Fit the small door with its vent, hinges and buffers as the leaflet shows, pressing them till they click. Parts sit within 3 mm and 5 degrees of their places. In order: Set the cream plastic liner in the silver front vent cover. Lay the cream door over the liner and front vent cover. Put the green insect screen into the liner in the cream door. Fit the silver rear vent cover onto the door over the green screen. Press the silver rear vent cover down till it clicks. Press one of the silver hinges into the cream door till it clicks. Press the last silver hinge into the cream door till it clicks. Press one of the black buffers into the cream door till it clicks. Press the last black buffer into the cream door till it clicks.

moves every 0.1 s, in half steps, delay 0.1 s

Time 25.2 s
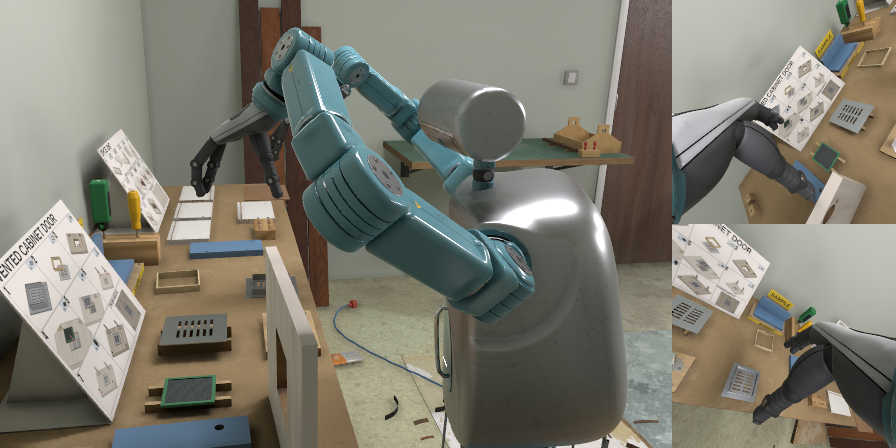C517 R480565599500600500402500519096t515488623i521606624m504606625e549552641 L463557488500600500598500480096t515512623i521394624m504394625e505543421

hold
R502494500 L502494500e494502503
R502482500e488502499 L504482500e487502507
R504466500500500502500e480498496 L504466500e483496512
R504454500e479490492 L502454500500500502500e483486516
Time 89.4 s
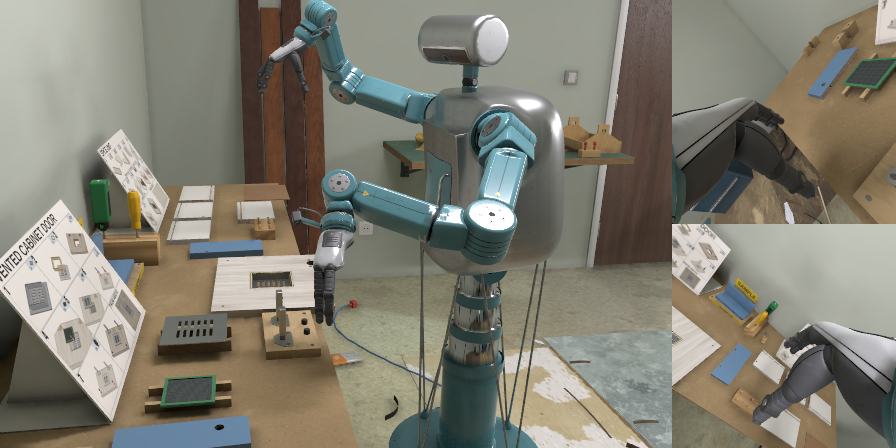C517 R464536692500600500401500485096t515488623i521606624m504606625e509537745 L497616507501599487505513599096t515511623i521395625m504395626e568585525

L507524381512450505500
L506524393510454505500
L504520409509462505500
L502516436504474504500
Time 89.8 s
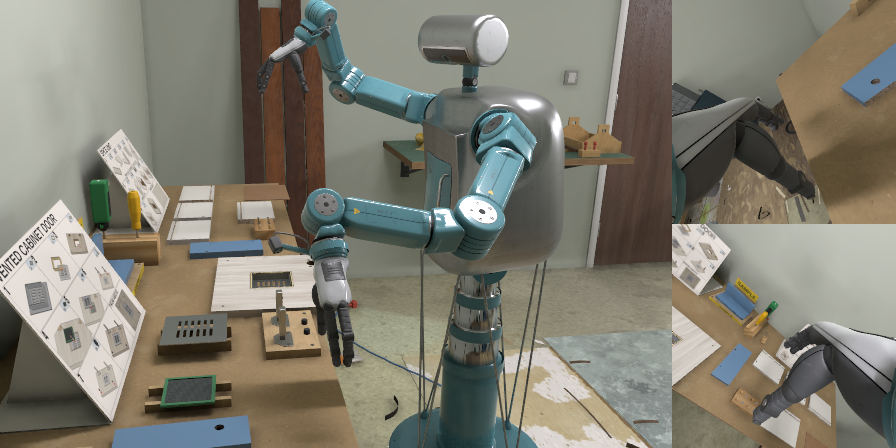C517 R464536692500600500401500485096t515488623i521606624m504606625e509537745 L499622484501600498470502595096t515511623i521395625m504395626e562583526

L500510460502484502500
L500504482
L499500494498498500500
hold
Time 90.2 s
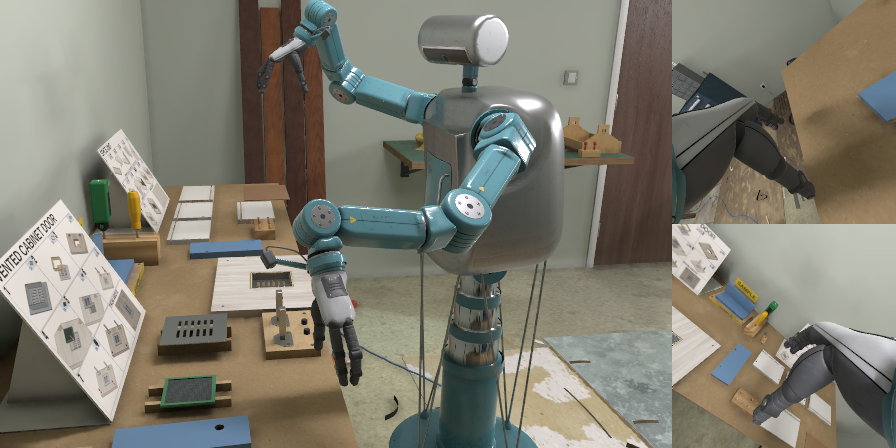C517 R464536692500600500401500485096t515488623i521606624m504606625e509537745 L499623477500600501460499592096t515511623i521395625m504395626e556581528

hold
hold
hold
B502502496
B507510482
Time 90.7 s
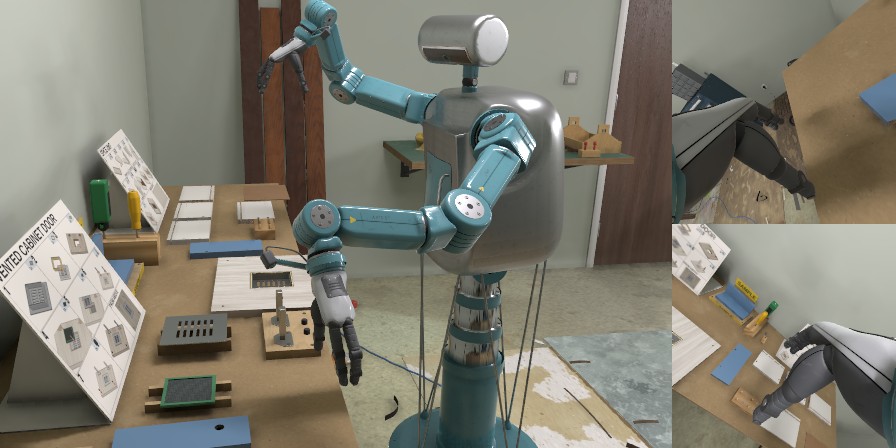C517 R464536692500600500401500485096t515488623i521606624m504606625e509537745 L499623477500600500460500592096t515511623i521395625m504395626e556581528

B514520464
B520528449
B523532441
B523531441
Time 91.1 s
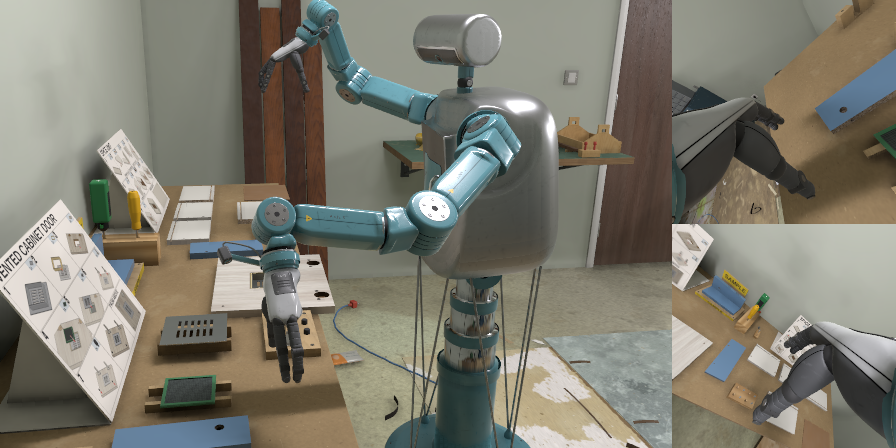C517 R465536697500600500400500497096t515488623i521606624m504606625e514537745 L474623479500600500471500596096t515511623i521395625m504395626e541581525

B519527450
B513519465
B506509483
hold
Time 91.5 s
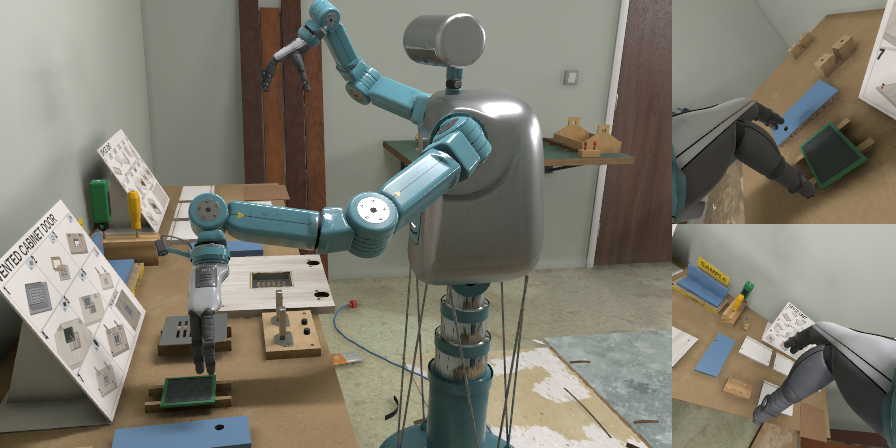C517 R466536703500600500401500510096t515488623i521606624m504606625e522537744 L445624486501600500484500599096t515511623i521395625m504395626e515581522

hold
hold
hold
hold
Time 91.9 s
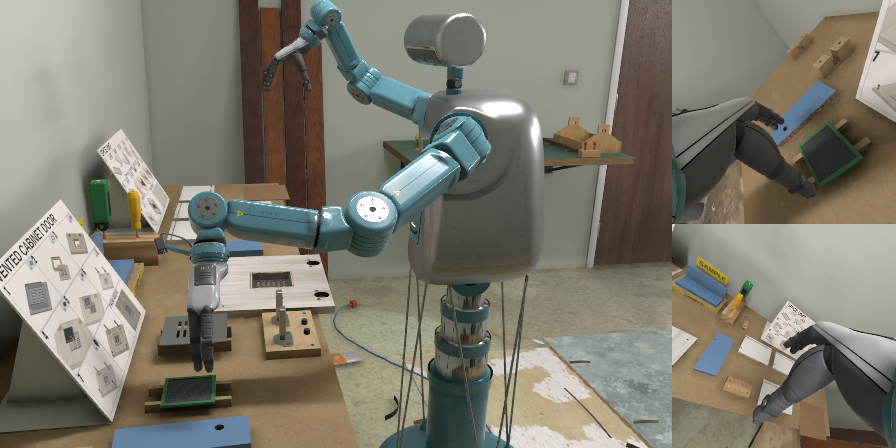C517 R466536704500600500401500510096t515488623i521606624m504606625e523537744 L446623487500600500484500599096t515511623i521395625m504395626e514581522

hold
L500506500
L498514500
L498524500
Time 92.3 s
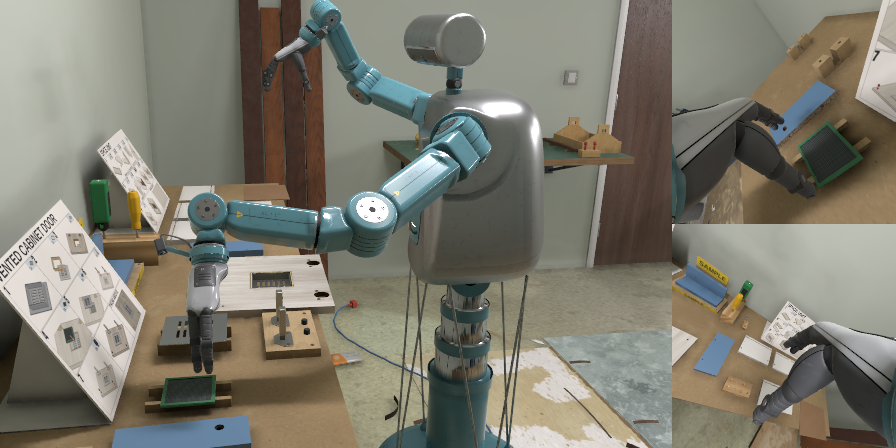C517 R466536704500600500401500510096t515488623i521606624m504606625e523537744 L446624486500600500484500599096t515511623i521395625m504395626e514581522

L498532502
L496534502
L496530500
L498522498
